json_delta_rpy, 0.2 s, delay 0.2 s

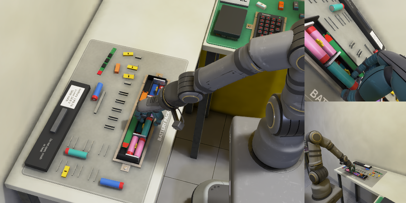R 411 -39 22, -1 -6 -100, 98 -18 0, 16, tips 12 19 104, 13 60 105, 6 37 59. Base. Camera 339 671 1049, 5 -60 -80, -99 -11 1

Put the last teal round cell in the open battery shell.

{"arm": {"position": {"x": 0.5, "y": -0.3, "z": 10.6}, "grip": 0.22}}
